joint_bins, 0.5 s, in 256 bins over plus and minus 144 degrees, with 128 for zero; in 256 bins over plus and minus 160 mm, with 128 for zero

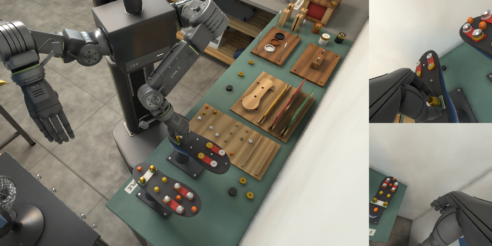R joints 6 122 25 100 -64 76 -158, 433 -369 476, 0 0 -100, 100 0 0, 81, tips 13 -10 103, 18 89 104, 3 90 105, -11 90 102, -24 88 86. L joints 123 -10 -121 90 96 -80 130, 479 -72 199, 0 0 -100, -79 -62 0, 8, tips 12 -24 105, 13 -52 106, 5 -37 62, -8 -33 56, -18 -33 50. Torso joints 661. Base. Camera 891 -315 1015, -47 30 -83, 52 85 2

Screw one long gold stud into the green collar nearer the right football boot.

128 128 128 128 128 128 128 255 128 128 128 128 128 128 128 128 128 128 128 128 128 128 128 126 142 132 144 107 144 104 0 129 116 124 130 138 123 128 128 125 128 128 125 129 128 126 129 128 128 128
